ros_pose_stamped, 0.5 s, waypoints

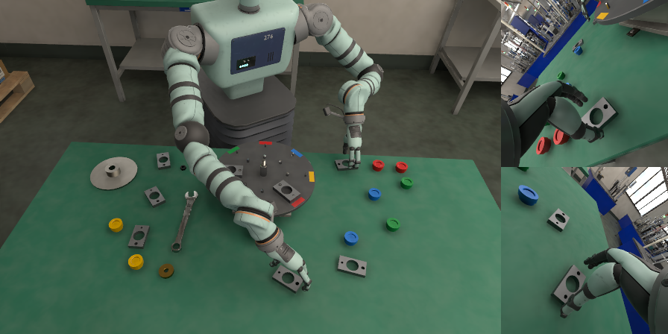R 713 -224 35, 0 0 -100, 88 47 0, 81, tips 12 -8 104, 18 87 105, 4 87 105. L 450 159 34, 0 0 -100, -94 34 0, 55, tips 13 -5 105, 18 -73 106, 4 -73 105. Base. Camera 1055 -495 822, -64 32 -70, 45 89 -1
right_pose: {position: {x: 0.7131, y: -0.2241, z: 0.0345}, orientation: {x: -0.517, y: -0.856, z: 0.002, w: 0.001}}
right_gripper: {position: 0.0806}
right_thumb: {thumb_x: 0.0123, thumb_y: -0.0080, thumb_z: 0.1035}
right_index: {index_x: 0.0177, index_y: 0.0871, index_z: 0.1049}
right_middle: {middle_x: 0.0037, middle_y: 0.0870, middle_z: 0.1051}
left_pose: {position: {x: 0.4498, y: 0.1586, z: 0.0345}, orientation: {x: -0.574, y: 0.819, z: 0.001, w: 0.000}}
left_gripper: {position: 0.0551}
left_thumb: {thumb_x: 0.0126, thumb_y: -0.0054, thumb_z: 0.1046}
left_index: {index_x: 0.0177, index_y: -0.0730, index_z: 0.1057}
left_middle: {middle_x: 0.0035, middle_y: -0.0733, middle_z: 0.1053}
base: {forward: 0.0000, left: 0.0000, turn_left: 0.000}

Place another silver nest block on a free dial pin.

right_pose: {position: {x: 0.7120, y: -0.2232, z: 0.0346}, orientation: {x: -0.517, y: -0.856, z: 0.002, w: 0.001}}
right_thumb: {thumb_x: 0.0123, thumb_y: -0.0079, thumb_z: 0.1036}
right_index: {index_x: 0.0177, index_y: 0.0874, index_z: 0.1051}
right_middle: {middle_x: 0.0037, middle_y: 0.0872, middle_z: 0.1050}
left_pose: {position: {x: 0.4499, y: 0.1586, z: 0.0347}, orientation: {x: -0.574, y: 0.819, z: 0.001, w: 0.000}}
left_gripper: {position: 0.0556}
left_thumb: {thumb_x: 0.0128, thumb_y: -0.0051, thumb_z: 0.1042}
left_index: {index_x: 0.0177, index_y: -0.0732, index_z: 0.1057}
left_middle: {middle_x: 0.0035, middle_y: -0.0731, middle_z: 0.1053}
base: {forward: -0.0002, left: -0.0002, turn_left: 0.001}
